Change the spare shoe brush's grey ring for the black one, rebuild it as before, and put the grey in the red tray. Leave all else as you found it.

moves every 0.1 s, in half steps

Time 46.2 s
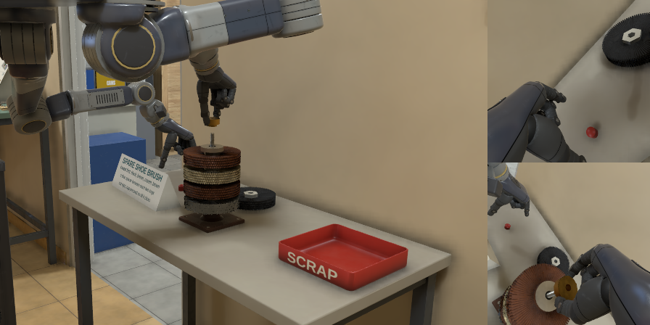C514 R480554578500600500540500592017t516527624i515571625m507545563r490543556l478542551e520492492 L454598646500600500411500455070t515512623i515396624m506456574r490460566l479461560e364555596

R521502484500502500500 L508482477500502500500t500491501i500507501
R543508471500506500500 L517464453500504500500i500512501
R563518457502508499500t500514496e522508446 L526450432500504500500t500492501
R572530452502508499500e523510436 L530442420500506500500t500494500i500502499
R572542452500510500500e521520440 L530440416500506500500t500497500i500498499
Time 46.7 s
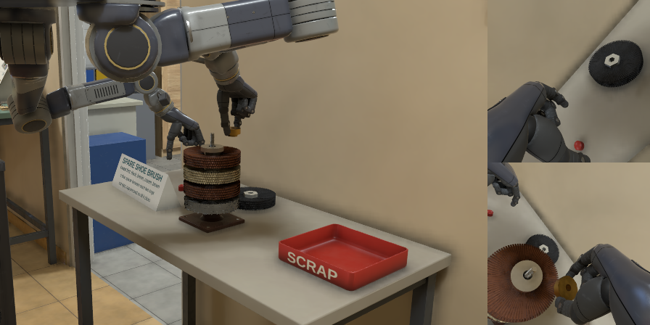C514 R495559569500600500545500589017t516527624i515571625m507545563r490543556l478542551e524493481 L460587631500600500409500459054t515501624i515407625m506456574r490460566l479461560e364554596

R566554458500508500500e517530446 L530440416500506500500t500488501i500509501m500500499r500500499l500499499
R558566464500508500500e513536458 L531442418500506500500t500498500i500502500m500500499r499500500
R550576467500506500500e509544467 L532444415500508500500t500488500i500511500m500500499r500500499l500500499
R541582472500506500500e507548475 L533448414500508500500t500504499i500496499m500500501r500500501l500500501
R536584475e506552478 L532450412500506500500m500500501e547476526
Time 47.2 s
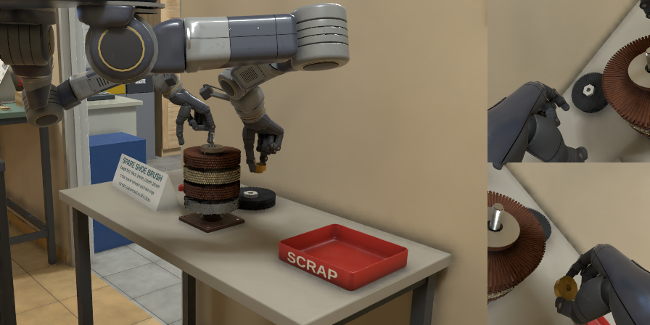C514 R509580560500600500551500586017t515527624i515571625m507545563r490543556l478542551e528504469 L469572608500600500407501464044t515494625i515412625m506456574r490460566l479461560e371551601

R534586476500504500500e502554480 L531452410498506501500i500494500e553474525
R534586476502504499500e499554482 L533454409498506501500e561474522
R534586476502506499500e497556483 L533456409500508500500e571476519
R533584477e494556485 L532458412500508500500e573474515
R524580482499504498500e492554491 L527468427e566478510
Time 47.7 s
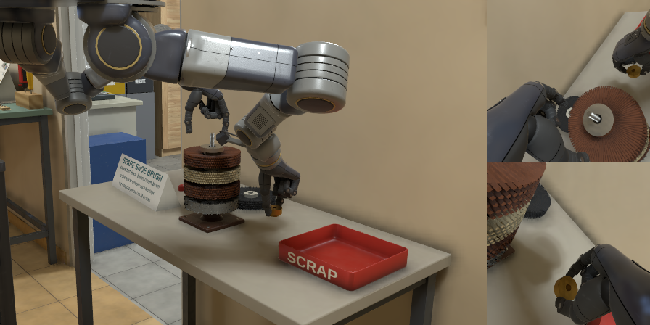C514 R519604554500600500554500584017t515527624i515571625m507545563r490543556l478542551e528519464 L478560584500600500405500470051t515498624i515408626m506456574r490460566l479461560e388544607

R515570489e490548499 L519476445500504500500e550482506
R506552494e492536502 L508486470
R499532498
R497514499
hold
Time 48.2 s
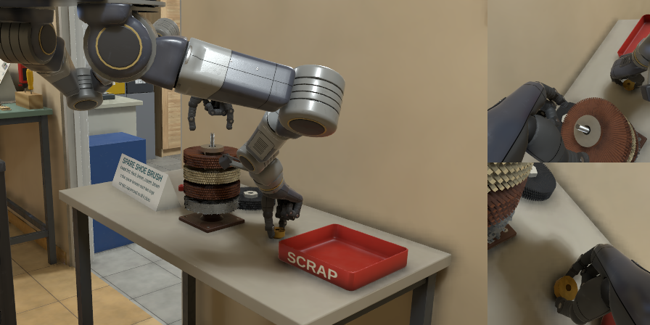C514 R520614554500600500555500584017t515527624i515571625m507545563r490543556l478542551e526528463 L480557579500600500404500471051t515498624i515408626m506456574r490460566l479461560e395541608

hold
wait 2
R497498499
R497496502
hold
hold
